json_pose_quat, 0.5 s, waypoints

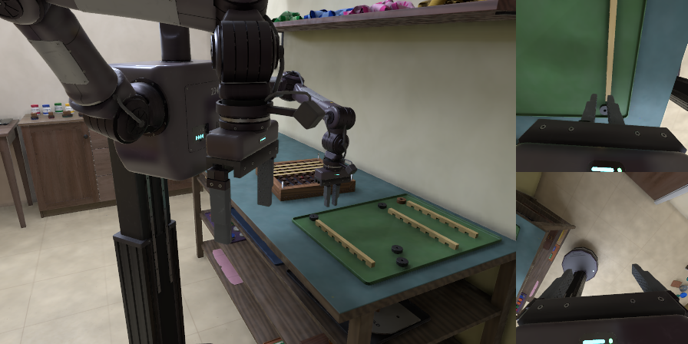R 433 -358 389, 0 0 -100, 0 -100 0, 110. L 377 351 105, 0 0 -100, -68 -73 0, 18. Base. Camera 642 -752 608, -41 85 -34, 90 44 0
{"right": {"position": [0.433, -0.358, 0.389], "rotation": [0.000, -1.000, 0.000, 0.001], "gripper": 0.110}, "left": {"position": [0.377, 0.351, 0.105], "rotation": [0.001, -0.930, 0.366, 0.002], "gripper": 0.018}, "base": [0.000, 0.000, 0.000]}

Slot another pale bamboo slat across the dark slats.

{"right": {"position": [0.433, -0.359, 0.389]}, "left": {"position": [0.394, 0.312, 0.067], "rotation": [0.001, -0.941, 0.338, 0.003]}}
